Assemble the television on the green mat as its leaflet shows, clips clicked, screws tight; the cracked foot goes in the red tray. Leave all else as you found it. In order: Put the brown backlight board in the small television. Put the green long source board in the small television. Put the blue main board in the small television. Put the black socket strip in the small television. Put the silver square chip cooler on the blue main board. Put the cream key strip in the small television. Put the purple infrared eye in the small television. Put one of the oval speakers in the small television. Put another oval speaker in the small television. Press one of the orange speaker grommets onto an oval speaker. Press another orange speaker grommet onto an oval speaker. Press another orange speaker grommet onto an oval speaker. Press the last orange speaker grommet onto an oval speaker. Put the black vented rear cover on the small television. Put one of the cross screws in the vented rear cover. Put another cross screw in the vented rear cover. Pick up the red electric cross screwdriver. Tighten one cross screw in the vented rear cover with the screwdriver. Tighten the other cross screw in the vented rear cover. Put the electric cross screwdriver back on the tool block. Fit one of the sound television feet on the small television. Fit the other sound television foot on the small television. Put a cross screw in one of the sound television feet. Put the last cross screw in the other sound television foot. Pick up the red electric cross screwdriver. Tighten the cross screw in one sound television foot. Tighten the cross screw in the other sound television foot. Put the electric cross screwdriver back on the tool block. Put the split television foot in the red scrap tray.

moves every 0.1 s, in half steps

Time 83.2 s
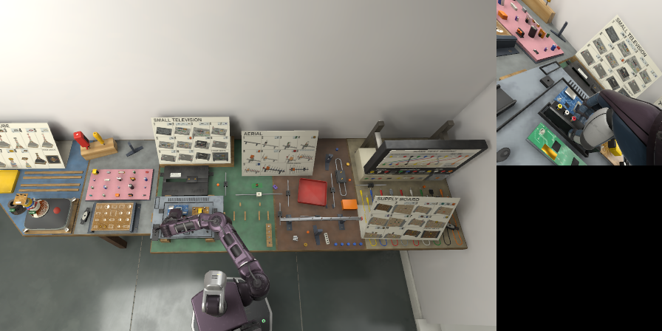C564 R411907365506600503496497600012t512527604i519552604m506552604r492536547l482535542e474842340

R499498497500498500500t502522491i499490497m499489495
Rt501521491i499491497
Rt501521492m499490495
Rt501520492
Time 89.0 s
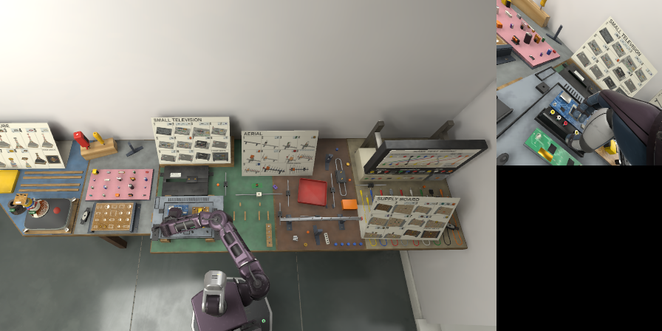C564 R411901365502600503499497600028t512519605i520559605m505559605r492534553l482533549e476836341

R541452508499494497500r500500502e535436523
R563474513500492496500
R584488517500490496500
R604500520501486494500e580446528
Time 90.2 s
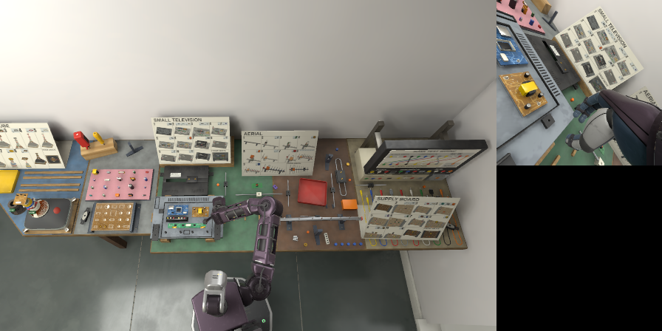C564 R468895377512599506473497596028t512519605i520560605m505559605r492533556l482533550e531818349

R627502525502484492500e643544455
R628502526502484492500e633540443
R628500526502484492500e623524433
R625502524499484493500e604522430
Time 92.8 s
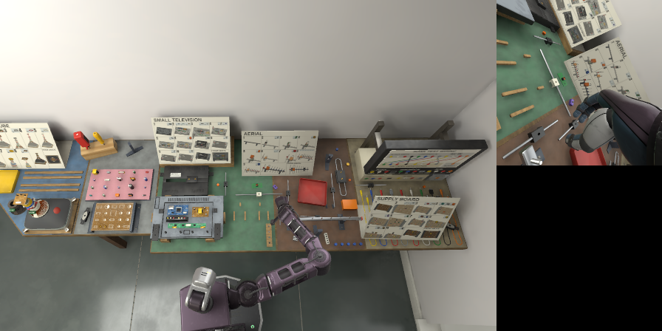C564 R551896377524597508468500595028t512519605i520560605m505559605r492533556l482533550e575829296

B519538422
B519538422
B519536425
B517534430
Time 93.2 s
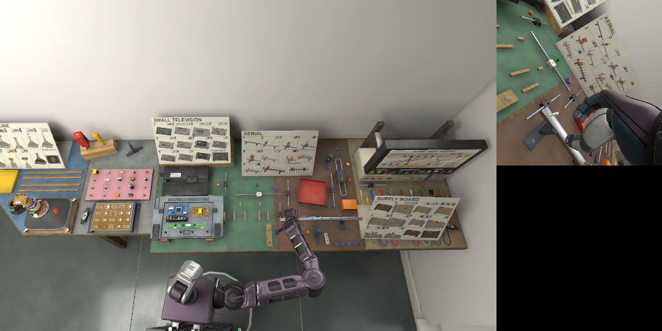C564 R561896361526597502490500599028t512519605i520560605m505559605r492533556l482533550e567829276

B515531437
B513526446
B510521456
B507515469
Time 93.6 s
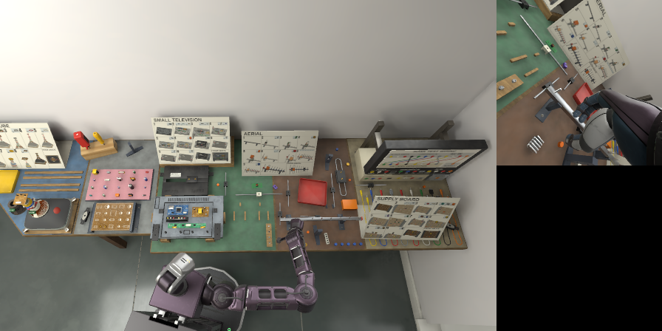C564 R567896348526597498506500600028t512519605i520560605m505559605r492533556l482533550e559829264

B504509482
hold
hold
hold
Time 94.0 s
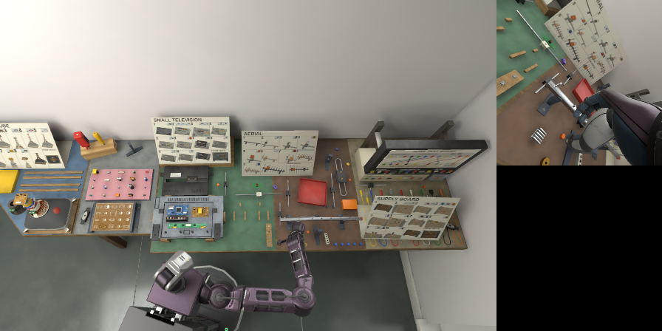C564 R568896345525597497509500600028t512519605i520560605m505559605r492533556l482533550e557829261

hold
hold
hold
hold
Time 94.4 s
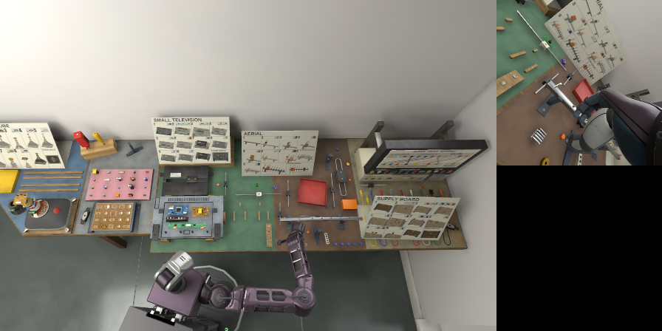C564 R568896346526597497509500600028t512519605i520560605m505559605r492533556l482533550e557829261

hold
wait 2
R498510499t500493500i500507500m500507500
R501524498
R505548496m500506500
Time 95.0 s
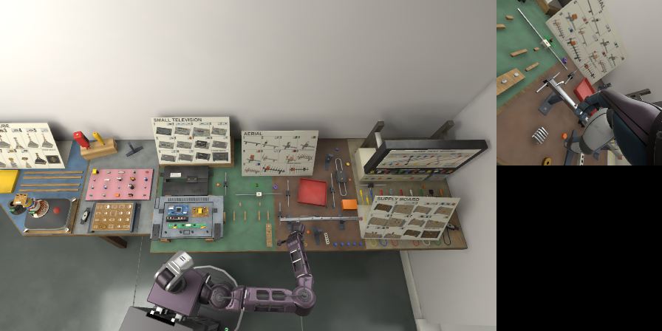C564 R568899345526597497509500600039t512514605i520566605m505565605r492533556l482533550e557829262

R505568494500502500500
R508590493
R508602493501502498500
R505596494
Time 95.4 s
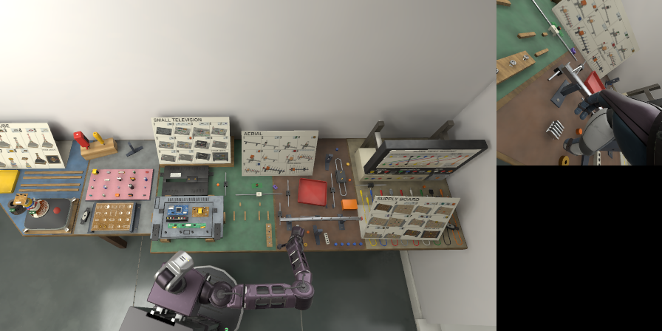C564 R570914344526597497510500599042t512512605i520567605m505566606r492533556l482533550e557833268

R502578496
R498554499
R498534499
R498514499
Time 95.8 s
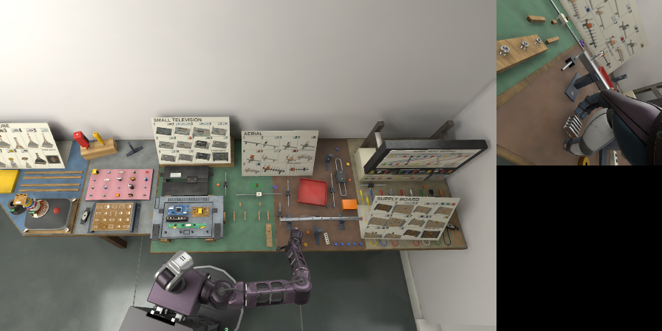C564 R570927344526597497511500599042t512512605i520567605m505566606r492533556l482533550e556839272

hold
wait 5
R499498502
hold
hold
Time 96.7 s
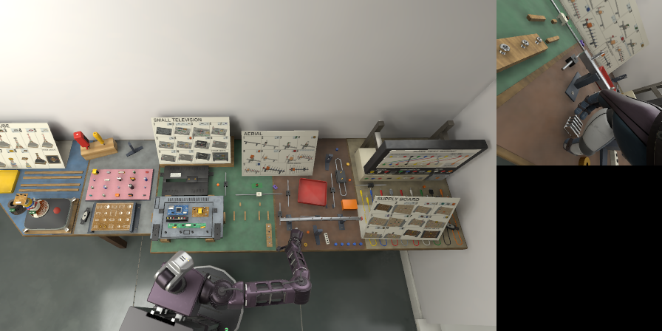C564 R570927344526597497511500599042t512512605i520567605m505566606r492533556l482533550e556839273

R498498499
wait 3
R496498500
hold
hold
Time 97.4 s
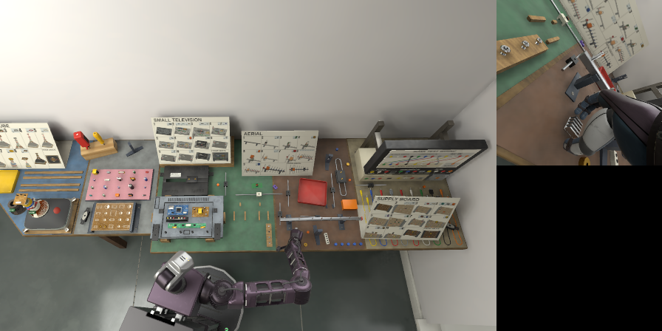C564 R570927344526597497511500599042t512512605i520567605m505566606r492533556l482533550e556839272

hold
Rt500512500i500488500m500488500
hold
Rt500503500i500497500m500497500
Rt501511497i499496499m500495498r500501499
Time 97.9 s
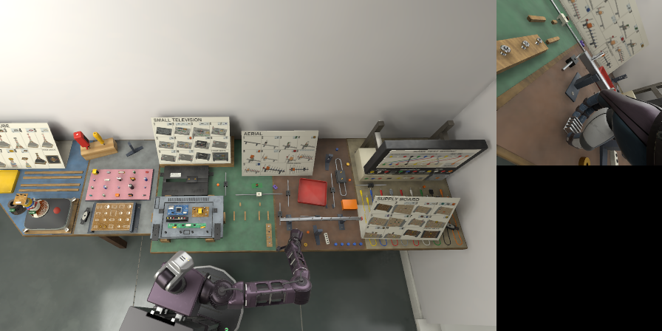C564 R570927344526597497511500599023t512521605i520557605m505557606r492533556l482533550e556839272

Rt502523492i499489497m500489495r500500498l501501498
Rt504534485i498482494m499483492r500500497
Ri498483494m499484493
Rr500500498l500500498
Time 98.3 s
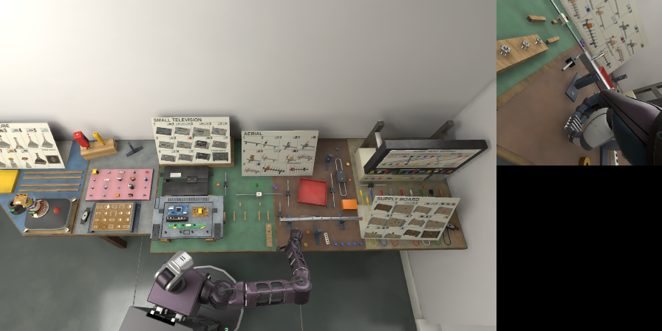C564 R570927344526597497511500599018t512525604i520556605m504556604r492534553l482534548e556839272

R498492499t504529487i498484495r500500498
R498482499t503527488i498485495m500486494r500500498l500500498
R498458499t503524490i499487496m500488495r500500498l500500498
R496432500t502521492i499489496m501490496r500500498
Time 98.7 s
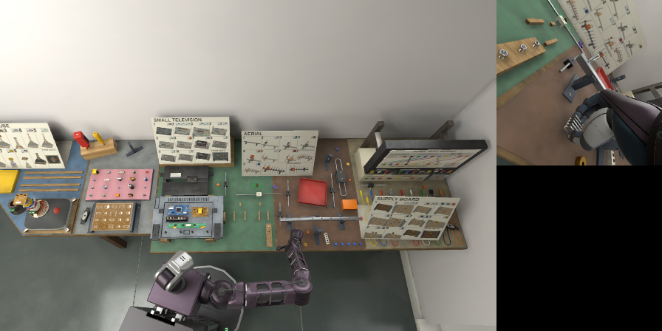C564 R570924344526596497511500599018t513525604i519556605m504556604r492533551l482534545e556837271

R488412501499498502500t502519494i499490497m501491497r500500498l500501498
R478404504499494502500t502517494i499491497m500492497r500501498
R461416507500488500500t502516495i499492498
R445436510500482500500t502515495i499493498m499492497l500501499
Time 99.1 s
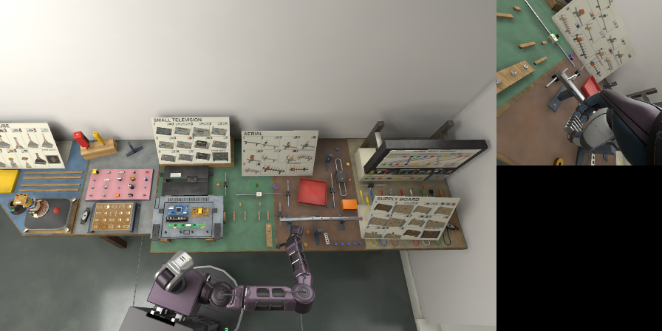C564 R566906345526597498507500600019t513524604i520556605m505556605r492534548l482535544e557832264

R430460513500478500500t502516495i499492498r500501499
R423476514499478502500t502518494i499491498m500491497
R415486516500476500500t502520493i499490497m500490496
R408492517500472500500t502521493r499501499
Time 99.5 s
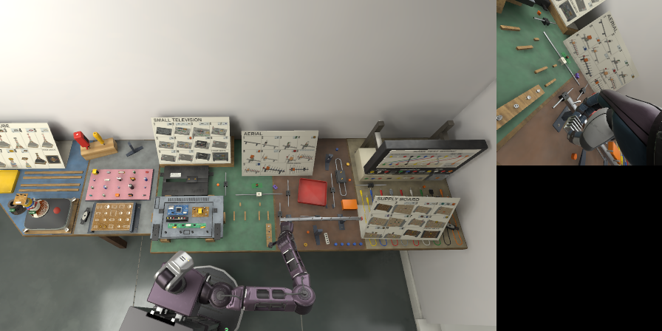C564 R552900348526597502492500600019t513525604i520556605m505556605r492535548l482535543e557831264

R395496520500468500500t502520493
R382496522499464502500
R374496525499462502500
R372496526500460500500
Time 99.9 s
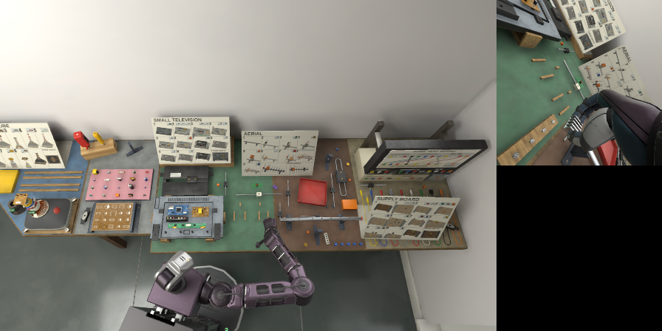C564 R531900352525597508469500595019t513525604i520556605m505556605r491536547l482535543e557831273

R370496525502460501500
R370494525502460501500t502519494m499491497e484498582
R370494525499460502500
R372494526500460500500
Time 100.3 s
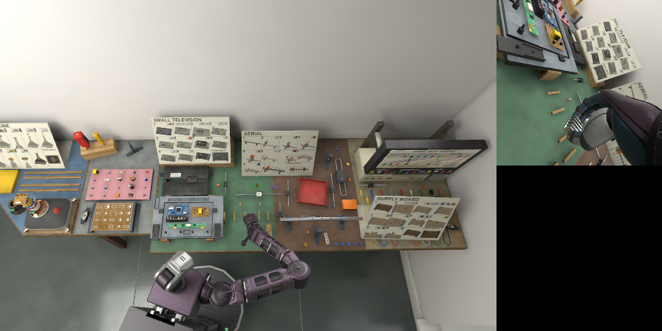C564 R506899357522597514445500584019t513524604i520556605m505556605r491536547l482535543e554831289

R370496525500460500500
R370496525502460501500t502518494i498492498m500492497e454500598
R371494523501460503500t502517494e446496596
R371494523499460502500i499492498e437490596
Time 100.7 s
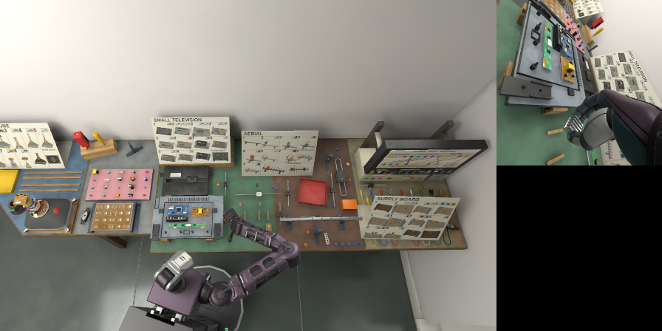C564 R481898363517597520425500566019t513524604i519556605m505556605r491536547l482535543e545831308

R370494525500460500500t501516495e425488596
R370494525500462500500t501517494
R371494523502460501500
R373494524502460501500
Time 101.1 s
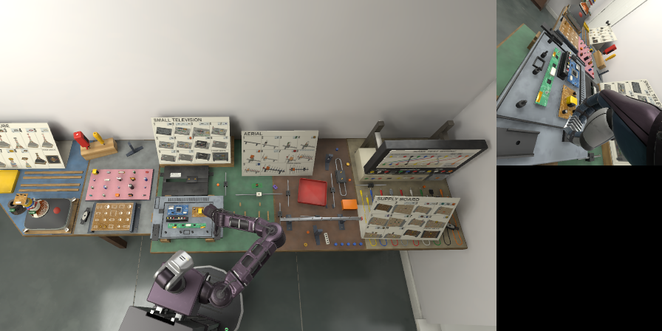C564 R459897367512597522412500547019t513524604i520556605m505556605r491536547l482535543e529829326

R374494525502460501500
R373494524499462502500e386468563
R375494523501462503500e387480552
R382494522502464501500e396494539
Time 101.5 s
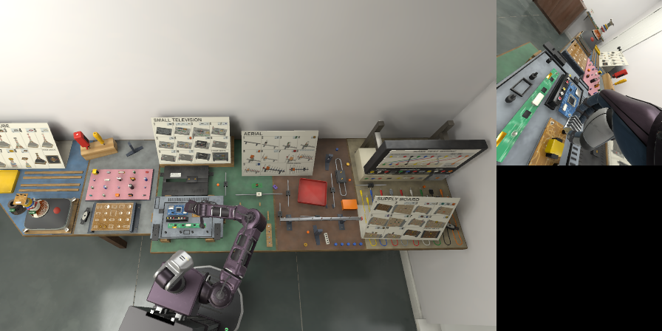C564 R431896373505597525402500519019t513525604i520556605m505556605r491536547l482535543e508824339

R398498519502468501500e414514527
R417500516500476500500e432530519
R440510512500482500500
R461530507502488501500e473560504
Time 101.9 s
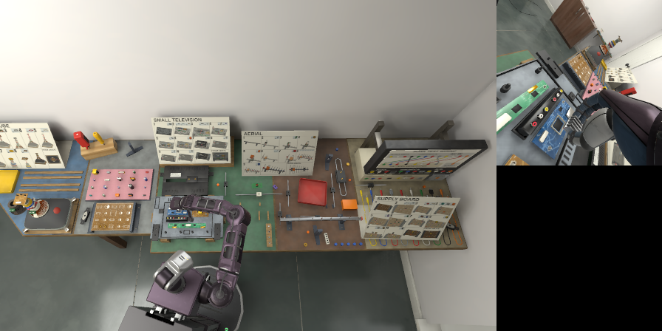C564 R415897377500597525400500501019t513525604i520556605m505556605r491536547l482535543e494828343

R477540501502492501500e484564501
R491540500t502518494i499491497e495554497
R498528499e496536498
hold
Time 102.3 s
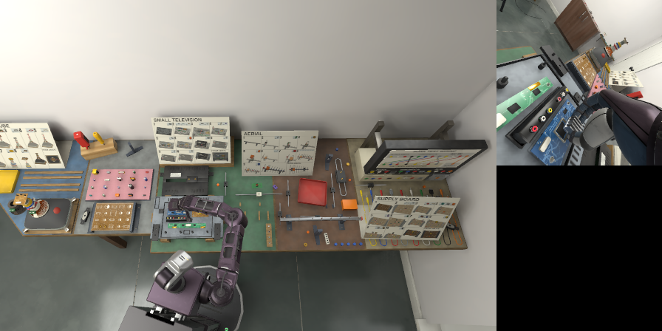C564 R412903377499597526400500498019t513525604i520556605m505556605r491536547l482535543e492839343

R498504499m500491497
Rt502519493i498490497
Rt502520493
hold
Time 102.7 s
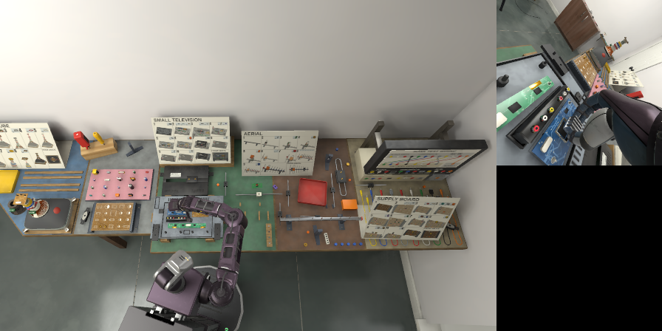C564 R412905377499597526400500498019t513525604i519556605m506556605r491536547l482535543e492839343

hold
hold
R500500500
R502504501502498501500
R504508502e504518497
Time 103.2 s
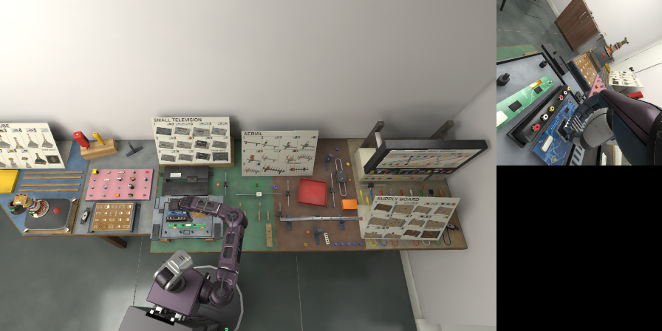C564 R412905378499596526400499497019t513525604i519556605m506556605r491536547l482535543e492840343

R502510501e505524496
R500508500500498500500t502519493e505526494
R498506499e503522495
R498506499e503522495
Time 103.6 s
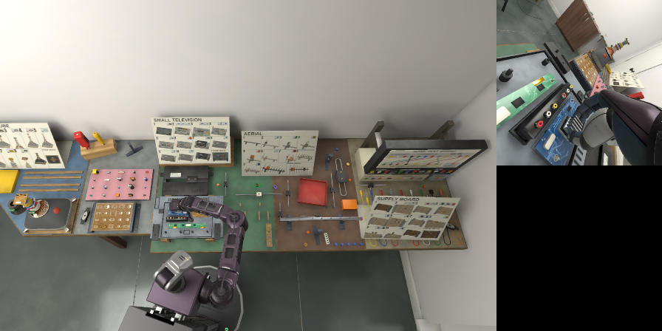C564 R412907378498596527400499496019t513525604i519556605m506556605r491536547l482535543e493844342

R498506499e503520495
R499508497e503522495
R498508499e500518496
R498508499e500518496
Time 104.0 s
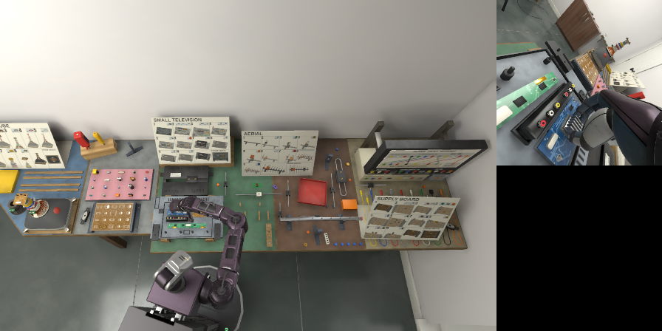C564 R412908378498596527400499496019t513525604i519556605m506556605r491536547l482535543e493848341

R498508499e500518496
R498510499e501520494
R500512500t502520493m499490496
R500514500t502521492
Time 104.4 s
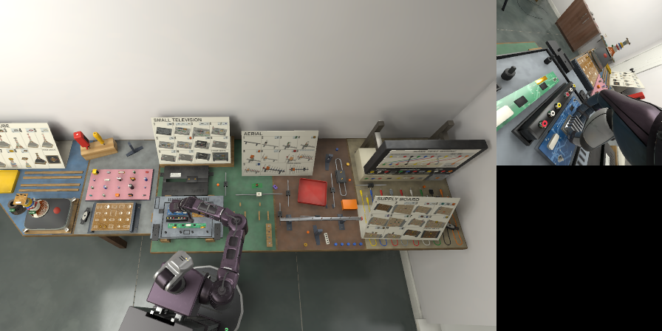C564 R412908378498596527400499496019t512524604i519556605m505555605r491536547l482535543e493851340

R499516502t502522492i499490497
R497500501500500500500t503523491i499489497m500489496
R499500502t503524491
hold
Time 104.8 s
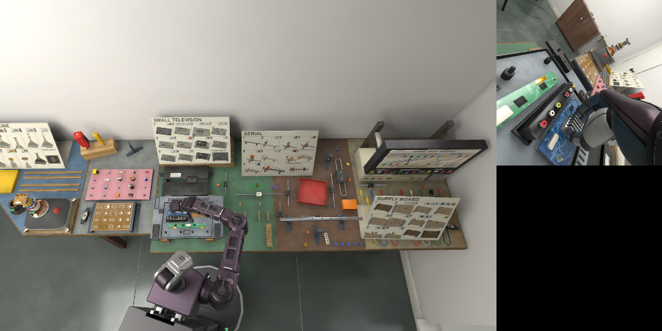C564 R412908378498596527400499496018t513524604i519556605m506555605r491536547l482535543e494851340

hold
hold
hold
R498500499
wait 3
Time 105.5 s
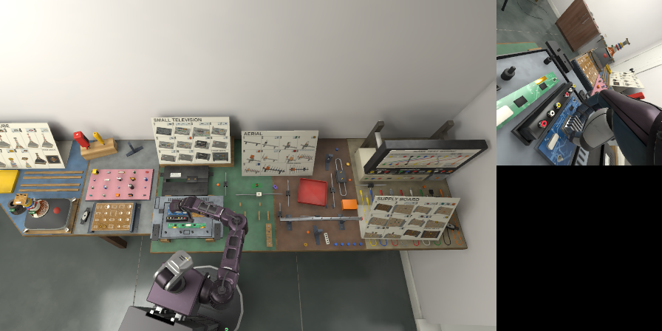C564 R412908378498596527400499496019t513525604i519556605m506555605r491536547l482535543e494851340

hold
Rt501512497i500494499m499494498
Rt500499500i500499500m500499500
Rt500498500i500502500m500502500
Rt500496500i499504500m500504500
Rt500494500i500507500m500507500r500500501l500500501
Rt500493500i500505500m500505500r501497503l500498504
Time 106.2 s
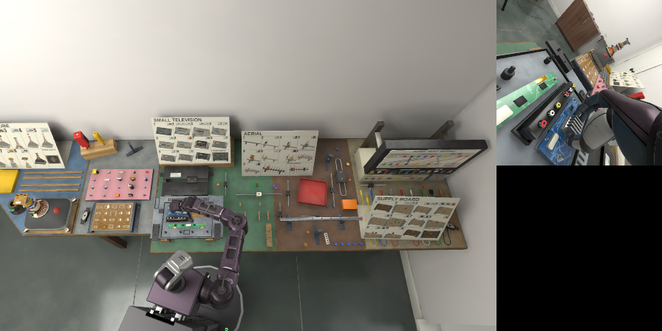C564 R412908378498596527400499496030t512519604i519562605m505561605r491536548l481535543e494851340

Rt500496500i501502500r500498505l500499503
Rr500499503l501498504
R498494499r500500502l500500502
R500484500r500500502
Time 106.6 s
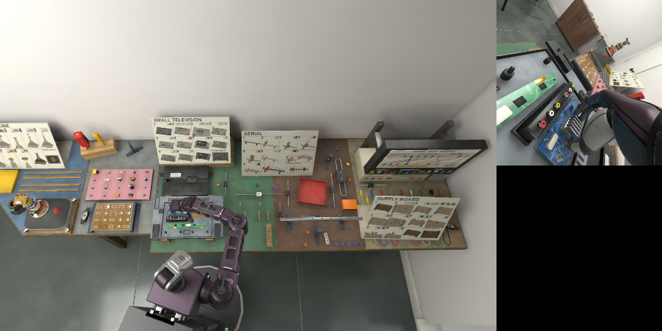C564 R412908378498596527400499496034t512516604i520562605m506563605r492534552l482534547e494851340

R500466500l500500501
R500446500498502499500r500500502l500500501
R507436499498506499500r500500502
R522440500498512499500l501500501
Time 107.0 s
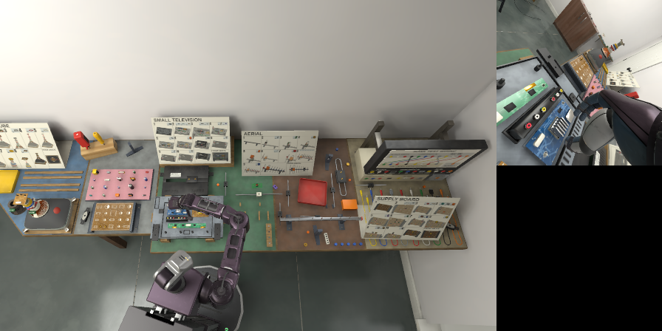C564 R413898378499596526400499499034t512516604i520562605m506563605r492533554l481534548e495846341

R542458502497522501500r500500502l501499502
R559478504496532503500l501500501
R577494504496542503500l500500501
R592500505496548503500
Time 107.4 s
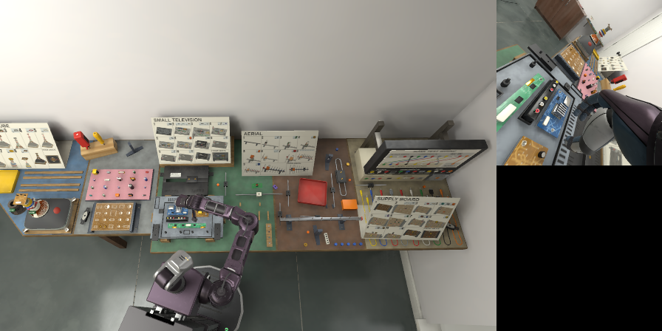C564 R426894379503597524402498521034t512516604i520562605m506563605r492533556l482533550e506842339

R603502506496554503500
R605502505495556502500e577502461
R605502505495556502500
R603502506495556502500
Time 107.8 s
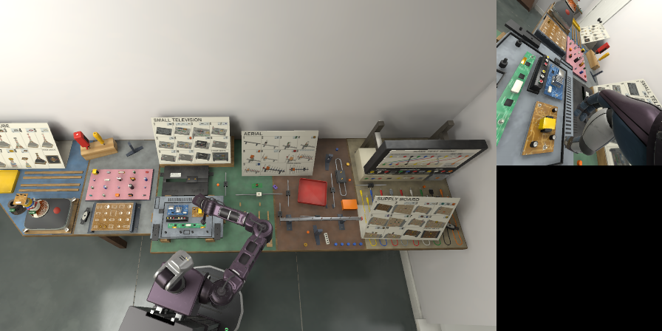C564 R447894380509598519417497555034t512516604i520562605m506563605r492533556l482533550e520843331

R603502506495556502500
R605502507495556502500
R605500507495556502500
R605500507495556502500
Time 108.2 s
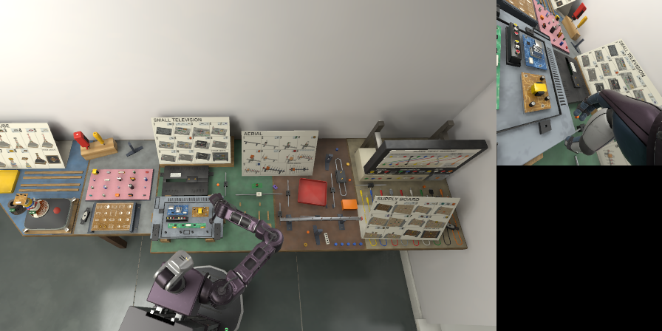C564 R468894381512599511443498582034t512516604i520562605m506563605r492533556l482533550e531845322

R605502507496556503500e542498459
R605502507496556503500
R605500507498556504500
R605500505498556504500
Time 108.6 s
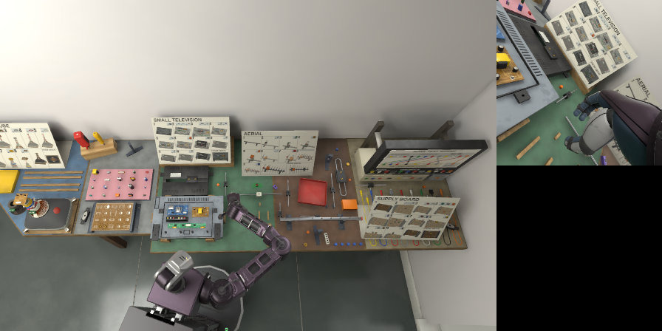C564 R486895382512599505473499596034t512516604i520562605m506563605r492533556l482533550e539845314

R607502506500556504500
R605502505501556503500
R605500507503556504500e520496470
R605500505503556504500e518494473
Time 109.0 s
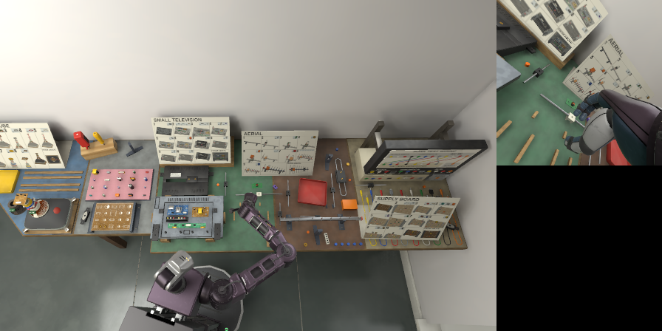C564 R509895383510600500515498599034t512516604i520562605m506563605r492533556l482533550e544845307

R607500506503556504500e515496476
R605500505503556504500e512498481
R607500506503556504500
R605500505503556504500
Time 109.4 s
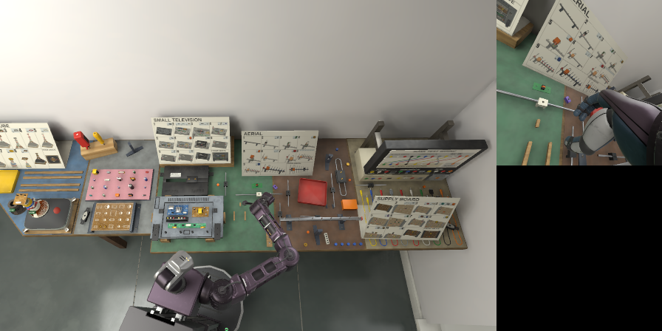C564 R528895384506600499547498588034t512516604i520562605m506563605r492533556l482533550e546845303

R605500505502556505500
R605500505502556505500
R601500505503552504500
R589500506504548502500
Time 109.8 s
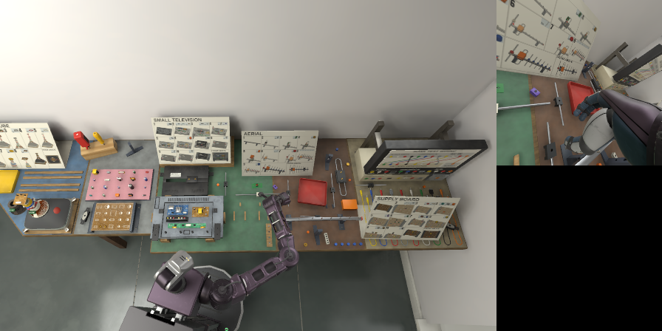C564 R551896385501600499578500562034t512516604i520562605m506563605r492533556l482533550e546845304

R568500504502538501500e493492514
R545498501502526501500e494494511
R524496501502514501500
hold
